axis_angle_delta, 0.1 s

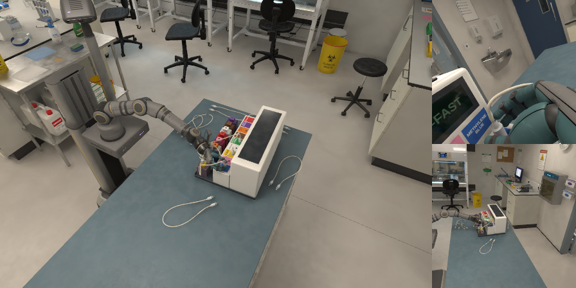R 805 24 1007, 91 25 -32, 27 -96 0, 21, tips 13 23 105, 20 56 105, 6 56 105. Base. Camera 1160 -684 1977, -34 60 -72, 87 49 -1

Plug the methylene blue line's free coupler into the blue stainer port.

position: 0.0 0.0 0.1; rotation: 0.26 -0.96 -0.03 0.6; gripper: 2.1; thumb: 0.0 0.0 0.0; index: 0.0 0.0 0.0; middle: 0.0 0.0 0.0
base: 0.0 0.0 0.0
